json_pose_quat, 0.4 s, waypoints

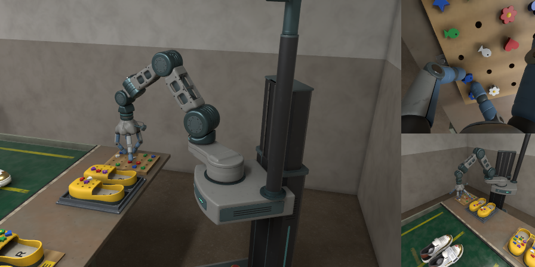R 390 -431 20, 0 0 -100, 100 0 0, 19, tips 0 -19 157, 124 0 138, 0 19 158, -124 0 138. Base. Camera 451 1114 722, -24 -90 -37, -97 25 2
{"arm": {"position": [0.390, -0.431, 0.020], "rotation": [0.002, -0.707, -0.707, 0.000], "gripper": 0.019, "thumb": [0.000, -0.019, 0.157], "index": [0.124, 0.000, 0.138], "middle": [0.000, 0.019, 0.158], "ring": [-0.124, 0.000, 0.138]}, "base": [0.000, 0.000, 0.000]}

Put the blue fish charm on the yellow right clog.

{"arm": {"position": [0.390, -0.430, 0.016], "rotation": [0.001, -0.708, -0.706, 0.000], "gripper": 0.011, "thumb": [0.000, -0.015, 0.157], "middle": [0.000, 0.014, 0.157]}}
